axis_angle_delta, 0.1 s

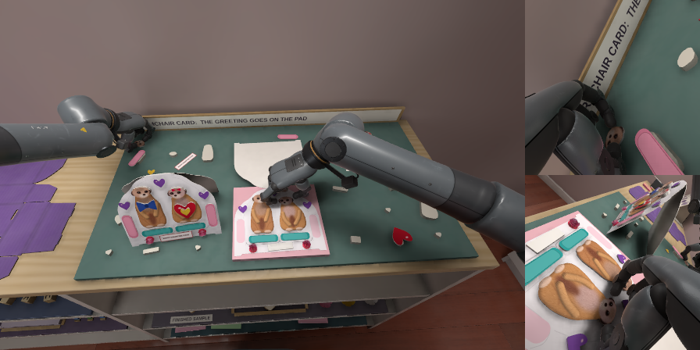R 482 -56 25, 4 1 -100, -11 99 0, 23, tips 17 19 108, 26 73 109, 6 44 69, -13 41 62. L 694 369 13, 13 20 -97, -90 43 -3, 10, tips 17 -27 108, 25 -63 109, 6 -45 65, -13 -42 58. Base. Camera 126 -1 554, 63 0 -77, -1 -100 0

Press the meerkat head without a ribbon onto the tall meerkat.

right position: 0.0 0.0 0.6; gripper: 2.3; thumb: 0.0 0.0 0.0; index: 0.0 0.0 0.0; middle: 0.0 0.0 0.0; ring: 0.0 0.0 0.0
left position: 0.1 0.0 -0.2; gripper: 0.0; thumb: 0.1 -0.4 -0.1; index: 0.0 0.5 -0.2; middle: 0.0 0.0 0.0; ring: 0.0 0.1 0.0
base: 0.0 0.0 0.0
